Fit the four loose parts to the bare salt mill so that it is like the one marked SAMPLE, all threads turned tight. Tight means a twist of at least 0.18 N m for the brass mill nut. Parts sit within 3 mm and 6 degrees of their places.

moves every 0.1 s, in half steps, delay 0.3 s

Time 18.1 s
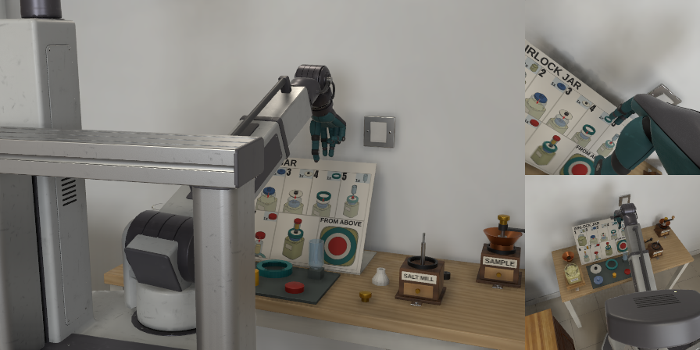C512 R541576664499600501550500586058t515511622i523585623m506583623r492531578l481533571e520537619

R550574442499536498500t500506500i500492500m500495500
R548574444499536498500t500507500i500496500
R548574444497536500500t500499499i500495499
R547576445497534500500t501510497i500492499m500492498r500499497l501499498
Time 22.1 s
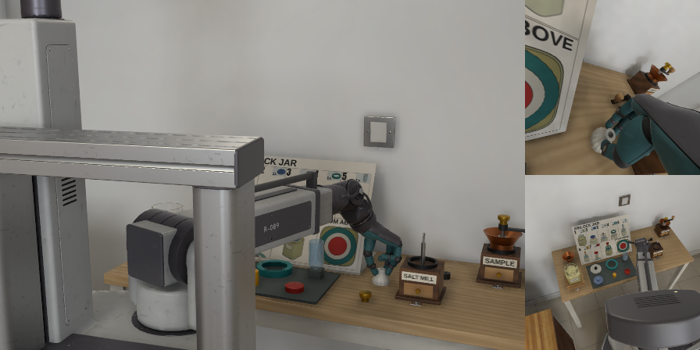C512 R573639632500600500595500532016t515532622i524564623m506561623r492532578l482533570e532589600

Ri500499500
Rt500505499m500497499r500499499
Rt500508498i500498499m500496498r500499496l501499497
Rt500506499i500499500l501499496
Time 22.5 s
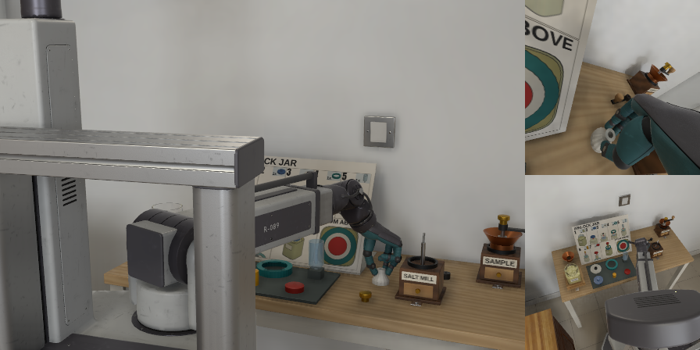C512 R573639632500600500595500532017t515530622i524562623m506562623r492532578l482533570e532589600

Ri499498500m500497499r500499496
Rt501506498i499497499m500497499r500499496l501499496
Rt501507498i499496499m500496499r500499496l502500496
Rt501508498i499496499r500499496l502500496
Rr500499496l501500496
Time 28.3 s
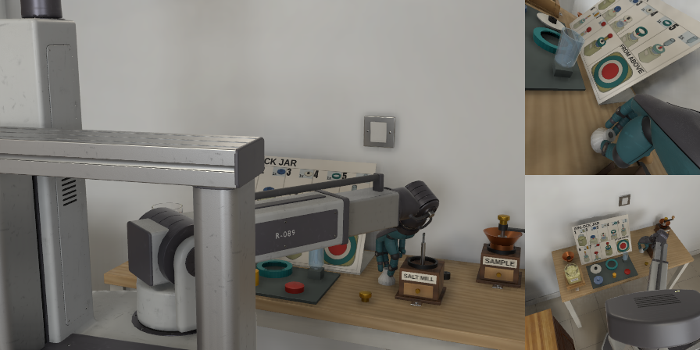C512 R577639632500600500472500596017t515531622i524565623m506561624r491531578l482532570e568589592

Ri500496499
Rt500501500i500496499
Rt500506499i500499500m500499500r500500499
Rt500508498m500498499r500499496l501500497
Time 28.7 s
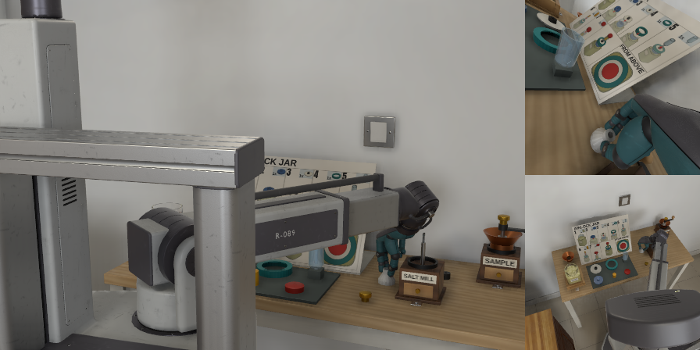C512 R577639632500600500472500596017t515530622i524561623m506562623r491531578l482532570e568589592

Ri499499500l502499496
Rt501506498i499496499m500497499r500499496
Rt501506498i499495499m500496499r500499496l501499496
Rt501508498i499495499r500499496l501499496
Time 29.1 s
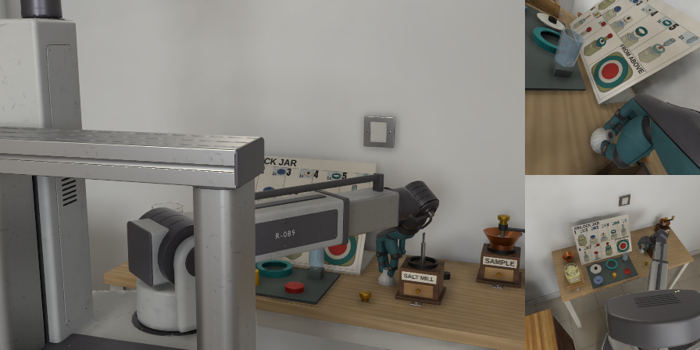C512 R577639632500600500472500596015t515532622i524561623m506561622r491531576l482532568e568589592

R501496502r500499496l501500496
R501478502r500499496l501500497
R500456500500504500500r500499496l501500497
R502434499500522500500
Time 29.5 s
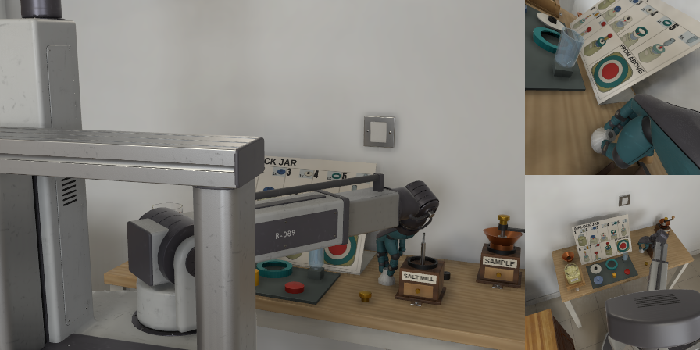C512 R577638632500600500472500596014t515532622i524560622m506561623r492530572l483530563e568588592

R507416495500540500500r500499496l501501498
R510412490500550500500t502509497m500496498r500500496
R512416486500554500500t502510497i499495499l500501498
R517422483499556498500t502511496i499494499m499495498r500500497
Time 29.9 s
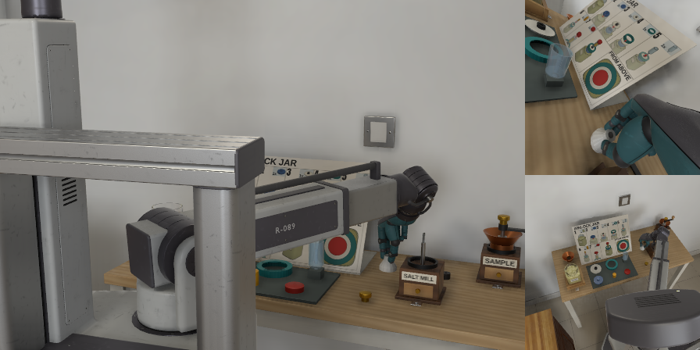C512 R578625632500600500488500599014t515532622i524560622m506561623r492529568l483530559e565577590

R521428478499556498500t501512496r500500497
R526434471500556500500r500500497
R533440464500556500500
R542452453499552498500
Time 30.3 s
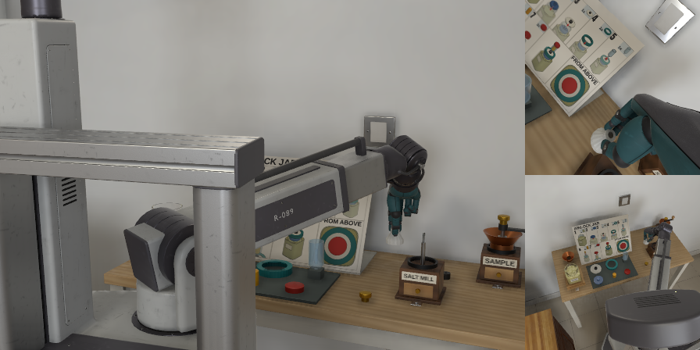C512 R581608627500600500528500596013t515532622i524560622m506560622r492529565l483531557e557563586

R549466448499548498500
R540490457499536498500
R528510470497524500500
R514512485
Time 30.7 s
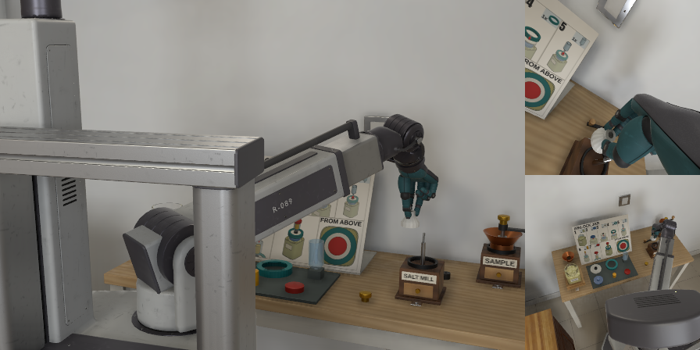C512 R590597618500600501563500578013t515533622i524560622m506560622r492529564l483531557e555555580

hold
R500502503t502509497i499495499m500496499
Rt502508497i499496499m501497499
hold
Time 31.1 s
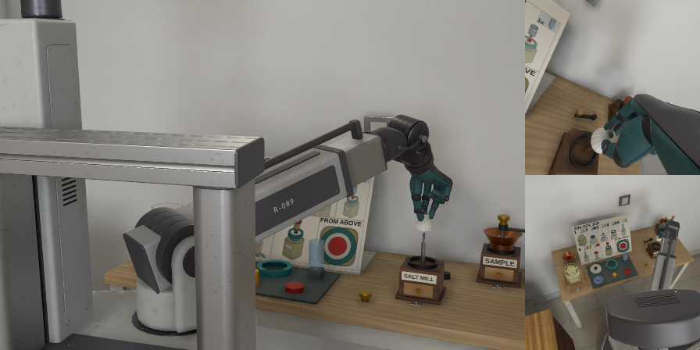C512 R594598613500600500571500571013t515533622i524560622m506560622r492529564l483531557e556555579

hold
R502514499t501507498m500498499r500501499l501500502
R503526498i499497499
R502536499t501506498r499501500l501500503
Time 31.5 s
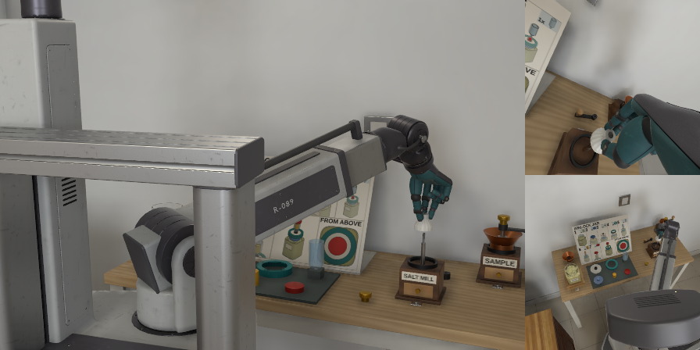C512 R593598613500600500571500571013t515532622i523560622m507560622r492529564l483531557e556556579

R500540500i500497499r499500501
R501542502l500500503
R500540503r500500501
R500532503t501506499i499498500m500499500l501500503
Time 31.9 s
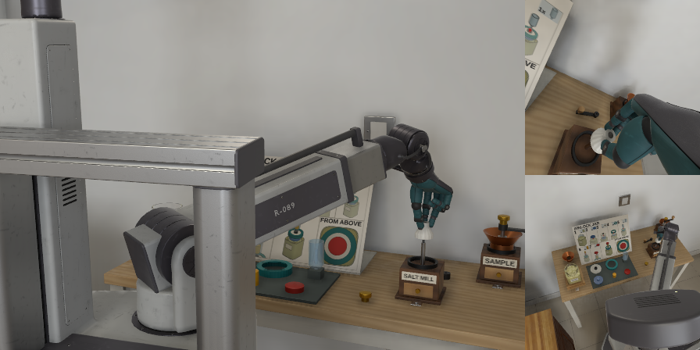C512 R594606613500600500571500571014t515532622i523560622m506560622r492529566l483531558e556562578

R498524501
R501518502
R501518502t501505498m500498499r499500500
R501522502l500500502
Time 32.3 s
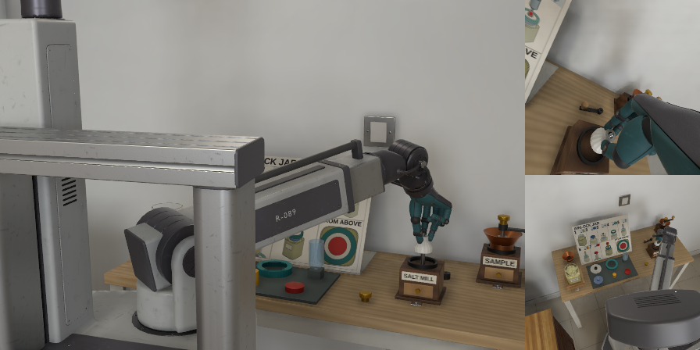C512 R594613613500600500571500571014t515532622i524560622m506561623r492529568l483531560e556567578

R498526501
R500526503
R501522502
hold
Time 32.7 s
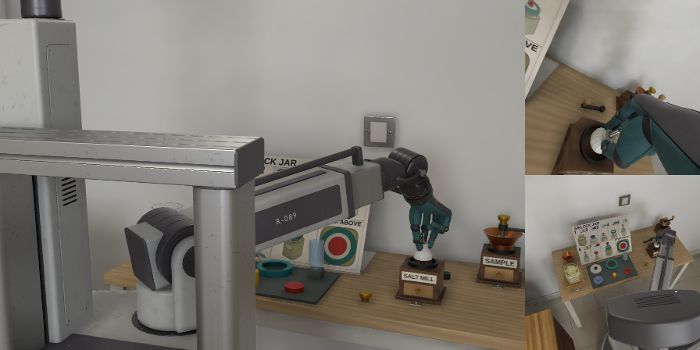C512 R594617613500600500571500571014t515532622i523560622m506561622r492529569l483531561e556571578

hold
Ri500497499r500500499
Rt500505499
R500504503t500504499i500498499
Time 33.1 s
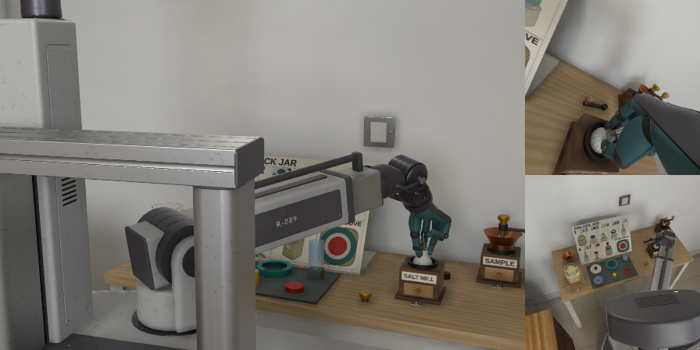C512 R594620613500600500571500571014t515532622i523560622m506560622r491529569l482531561e556573578

Rt500501500i499499500m500499500r500500499l500500501
Rt500499500i499500500m500501500r499500500l500500499
Ri500501500r499500500l500500499
Rt500499500i500501500m500501500r500500499l501500500
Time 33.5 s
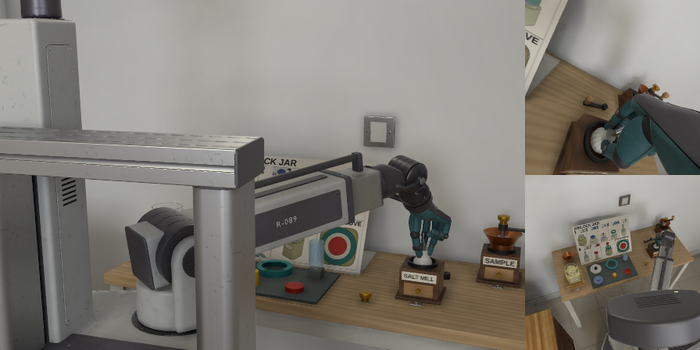C512 R594620613500600500571500571014t515531622i524561622m506560622r492529569l482531561e556574578

Rt500499500i500502501m500502500r501500500l500500501
Rt500497500i500504501m500504500
Rt500492500i500509500m500509500r500500503l500500502
Rt500493500i500508500r500500504l501500505
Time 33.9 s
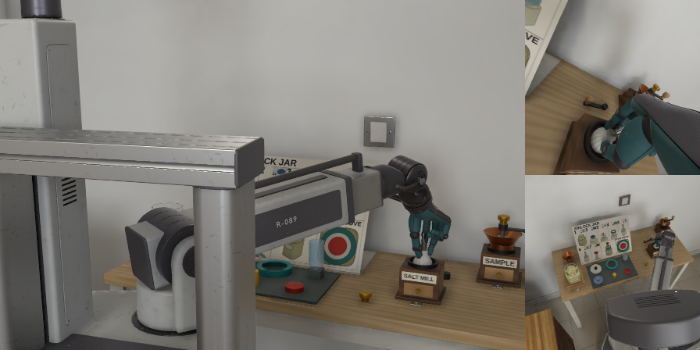C512 R594620613500600500571500571018t515530622i524562623m506562622r492529569l482531561e556574578

Rt500497500i500505500r499502506l500501507
Rr500501503l500501503
Rr500501503l500501502
Rr500501502l500501502
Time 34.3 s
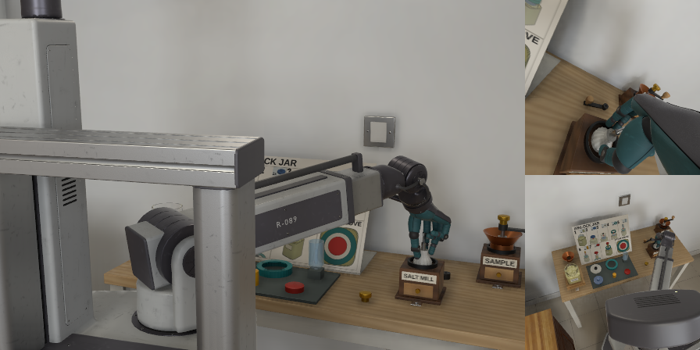C512 R594621613500600500571500571033t515523622i524571623m506571622r492530574l482531565e556574578

Rr500501502l500501504
R500494500
R501474502r500500501
R500452503t500499500i500501500m500502501
R496438505t500495500i500505500m500505501
R489436508500502500500t500492500i500508500m500508500
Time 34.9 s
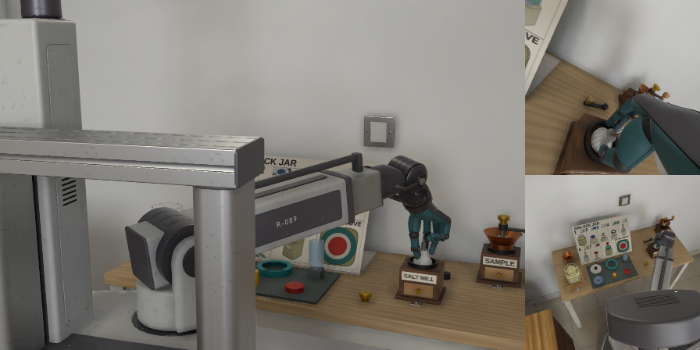C512 R594619613500600500571500571032t515524622i524571623m506571622r492532578l482532570e556572578

R462446522500504500500t500490500i500510500m500510500
R432458539500506500500t500489500i500511500m500511500
R408470553500506500500t500488500i500511499m500511500
R394478561500508500500t500488500i500511499m500511500
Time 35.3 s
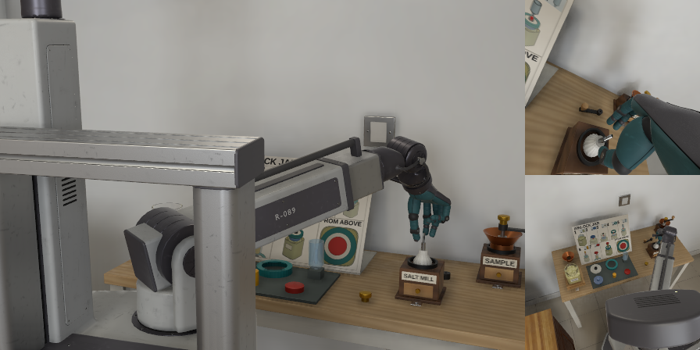C512 R592606614500600500571500570044t515518622i524577623m507577623r492532578l482532570e552561580

R387484566500508500500t500489500i500510498m500511500
R386486567500508503500t500489500i500510498m500511500
R386488567500508503500t500489500i500510497m500511500
R387490566500508500500t500491500i500508498m500509500
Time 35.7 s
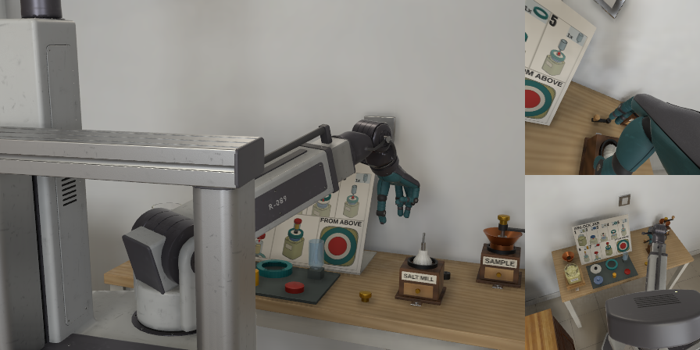C512 R571600625501600500575499566073t515504622i524591622m507591623r492532578l482532570e532558589

R387492566500508500500
R389492565501508502500
R387492566501508502500
R387494566500508503500
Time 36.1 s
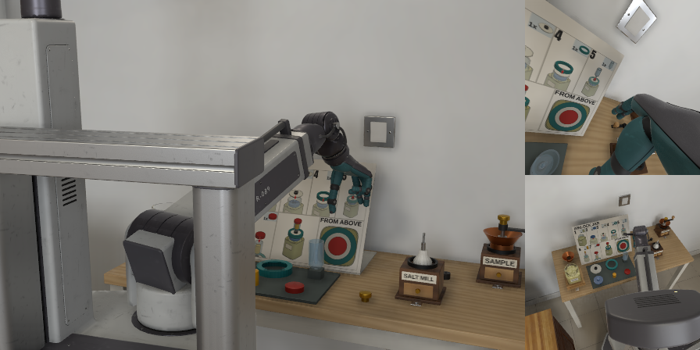C512 R546598639501600500579499561093t515491622i524602619m507604623r492532578l482532570e511556601

R387496566500508503500
R388496567500506503500
R388496567501506502500
R390496566501508502500
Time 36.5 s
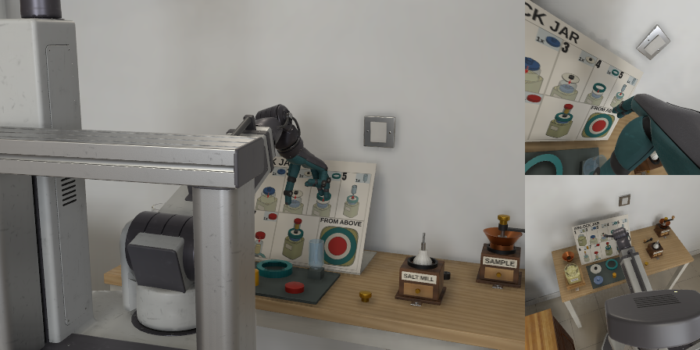C512 R522596653501600500583499555093t515490622i524603619m507605623r492532578l482532570e491554614

R390498566500508503500
R390500569500508503500
R390504569500508500500
R391508571500508500500
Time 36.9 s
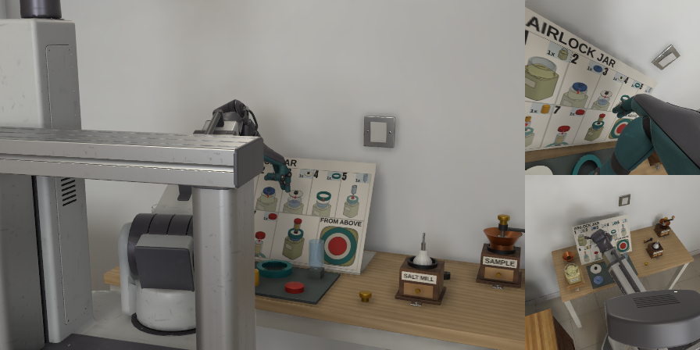C512 R497595667501600500586499550093t515490622i524603619m507605623r492532578l482532570e470553628

R393514574500508503500
R397520573500508503500
R403528577501506502500
R411540578501506502500
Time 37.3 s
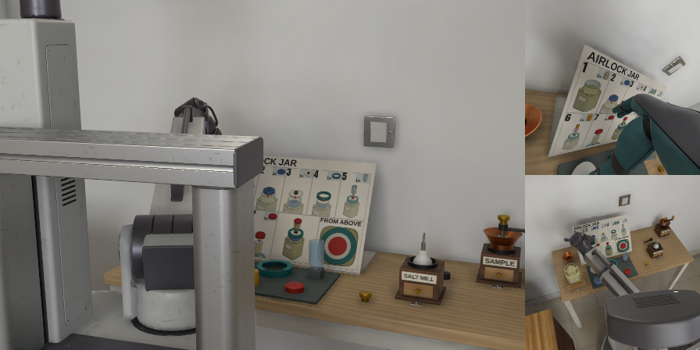C512 R473596682501600500590499544093t515490622i524603619m507605623r492532578l482532570e449554644

R433554578501508502500
R459568573501510502500
R497582561501512502500
R527588545501510502500
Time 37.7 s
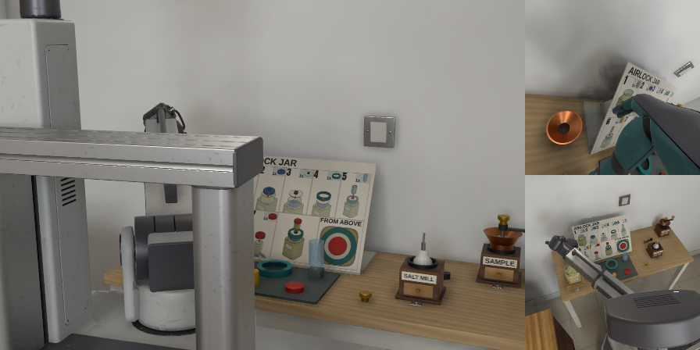C512 R452603698501600500592499539093t515490622i524603619m507605623r492532578l482532570e432560662

R531576527501508502500
R520556510
R510532503
hold
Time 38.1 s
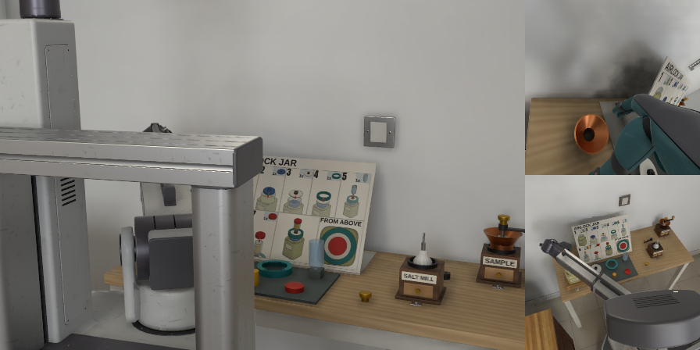C512 R451621710500600499595500532093t515490622i524603619m507605623r492532578l482532570e432575674

hold
hold
hold
hold
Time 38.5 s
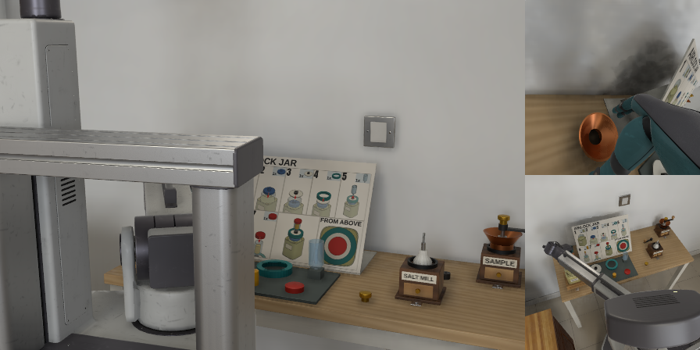C512 R453627711500600500595500531093t515490622i524603619m507605623r492532578l482532570e433578674

R504498499
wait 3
R506512505
R513524511
R514530512
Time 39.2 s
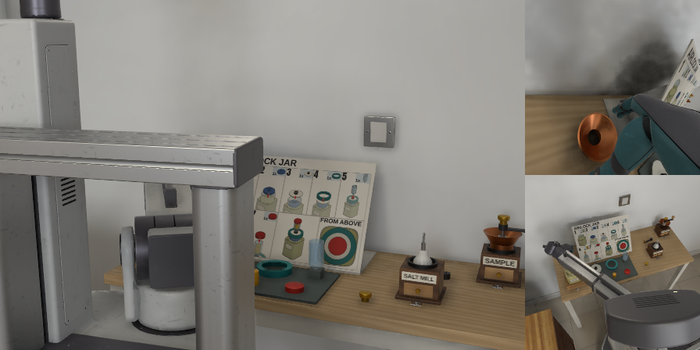C512 R453626711500600500595500531093t515490622i524603619m507605623r492532578l482532570e433578674

R510532510
R505534504
R503532500
R503518500
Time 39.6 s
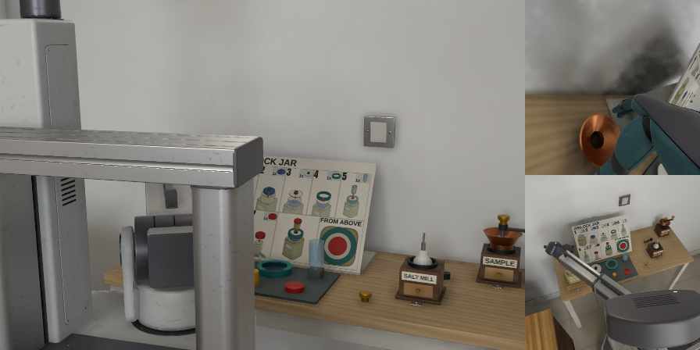C512 R455632713500600500595500531093t515490622i524603619m507605623r492532578l482532570e435583676

hold
hold
Rt500504500i500497501m500496500
Rt500505500i500496502m500495500
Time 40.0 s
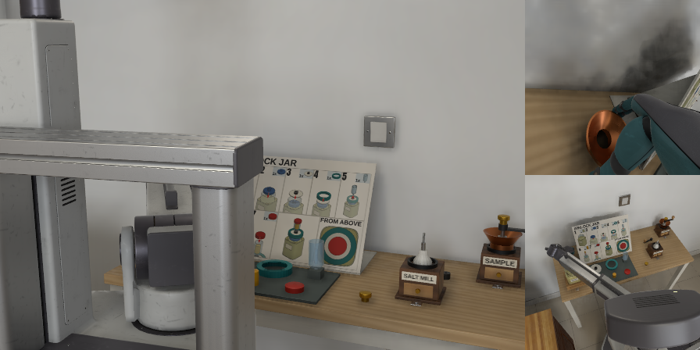C512 R455637713500600500595500531093t515490622i524603619m507605623r492532578l482532570e435587676

hold
Rt500504499i500496501m500497499
Rt500504500i500501500m500496500
Rt500502500i500501500m500496500
Rt500499500i500502499m500495500
Rm500496500
Rt500501500m500501500
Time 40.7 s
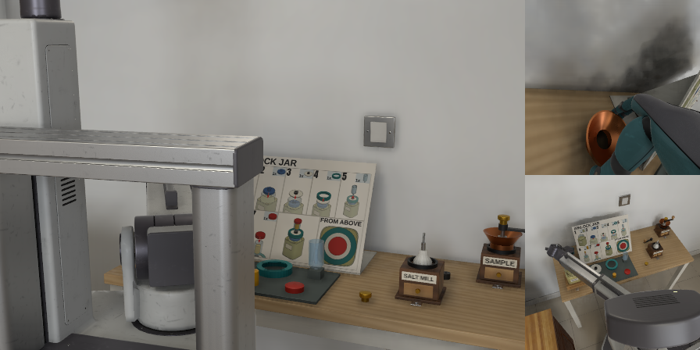C512 R455637713500600500595500531088t515497622i524600620m507598623r492532578l482532570e435587676

Rt500508501i500497501m500499500r500499498l501500500
Rt500513501i500495501m500497500r500499496l501499497
Rt500514501i500494502m500493500l502499496
Rt500512501r500499496l502499496
Ri499494502r500499496l502500496
Rr500499496l501499496
Rm500493500r500499496l501499496
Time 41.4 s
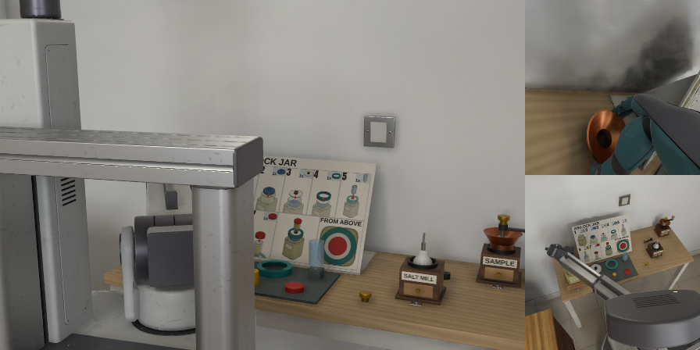C512 R455637713500600500595500531084t515500622i524600620m506596623r492531575l483531567e435587676

Rr500499496l500499496
R500496500i500495501r500499496
R500488500r500499496l500500498e498488501
R502474499r500499496l501501498e500474500
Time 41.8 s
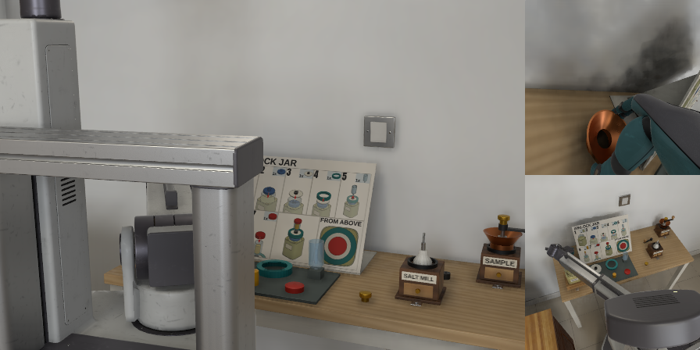C512 R455637713500600500595500531084t515499622i524600620m506595623r492529571l484530562e435587676

R503462500e500462500
R503450500r500500497l500501499e498452501
R503440500e498444501
R502452499e500454500
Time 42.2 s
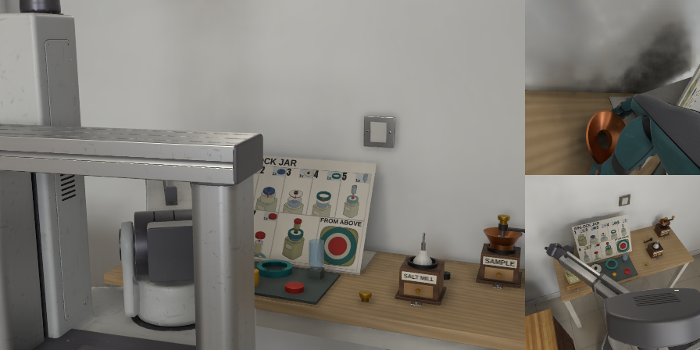C512 R455633713500600500595500531084t515499622i524599620m506595623r492528567l484530558e435582676

R502458499r500501497e498458501
R501454502e498454501
R503454500e498454501
R503454500e498454501
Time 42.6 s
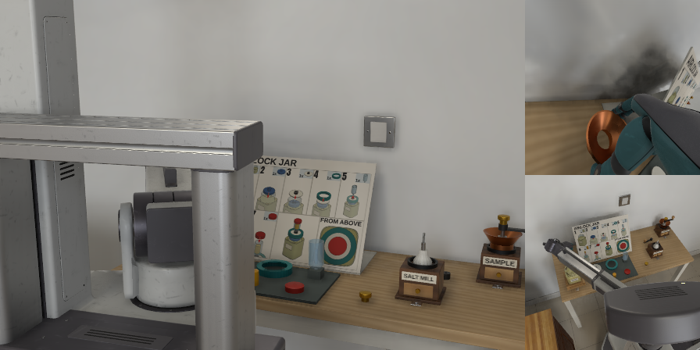C512 R455622713500600500595500531084t515499622i524599620m506595623r492528565l483531557e435572676

R502454499e498454501
R502452499e498452501
R503454500e498454501
R503454500e500456503
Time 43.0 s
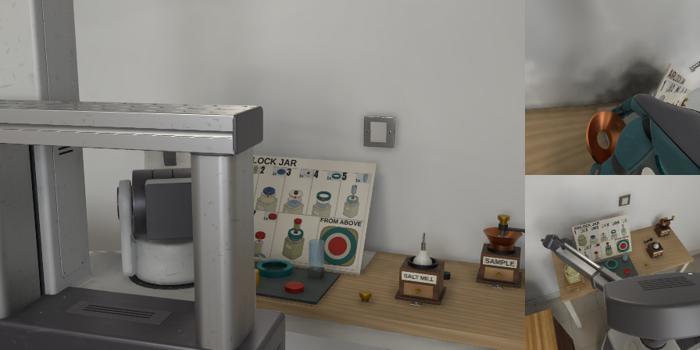C512 R455612713500600500595500531084t515499622i524599620m506595623r492529564l483531557e435562676

R503462500e498462501
R500472500e498470501
R501482502
hold
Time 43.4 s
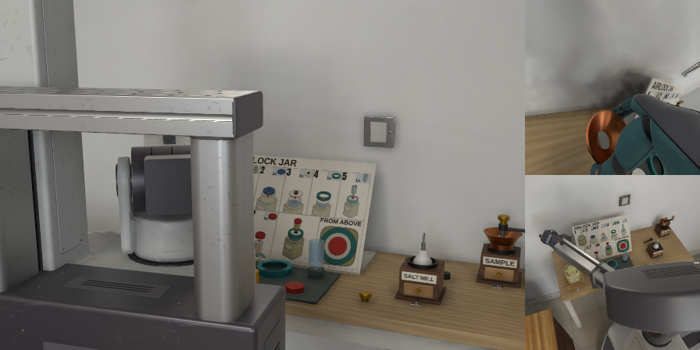C512 R455603713500600500595500531084t515499622i524599620m506595623r492529564l483531557e435553676

hold
hold
hold
R499484478
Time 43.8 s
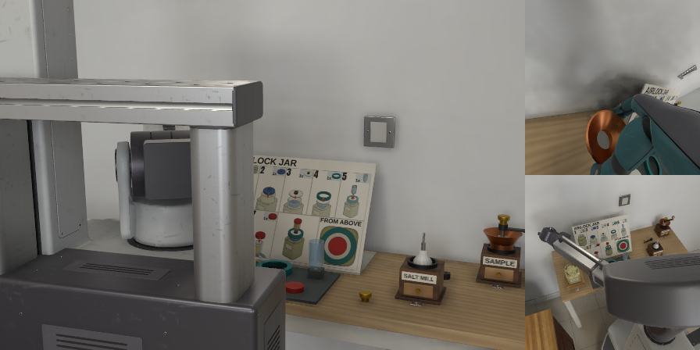C512 R455600713500600500595500531084t515499622i524599620m506595623r492529564l483531557e435550676

R501468453
R519458427
R545456411
R570462406
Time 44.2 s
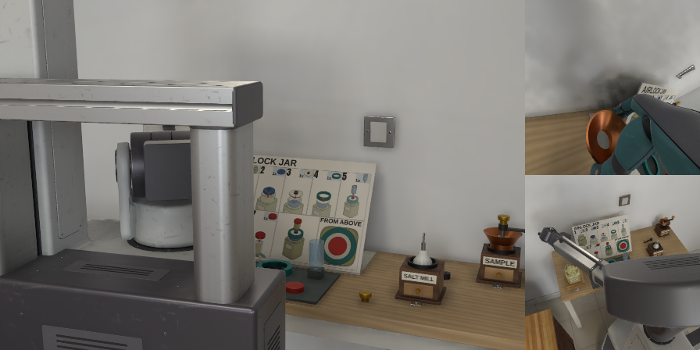C512 R455597708500600500595500531084t515499622i524599620m506595623r492529564l483531557e435548671

R587468408498502501500
R598478413497504500500
R604482418499506498500
R609486422500506500500
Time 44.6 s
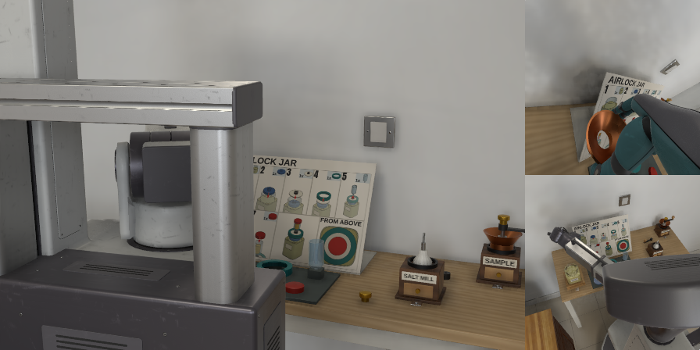C512 R468589689500600500595500531084t515499622i524599620m506595623r492529564l483531557e447541652

R610488427500506500500
R613492427499508498500
R614494429499508498500
R613494431497508500500
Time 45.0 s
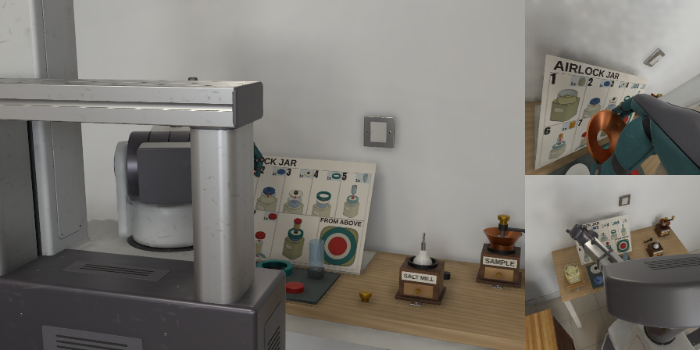C512 R490586672499600501596500527083t515499622i524599620m506595623r492529564l483531557e465539635

R616496432499508498500
R616498435499508498500t501512501i499496501m500494501
R617500434499508498500
R618502435499508498500
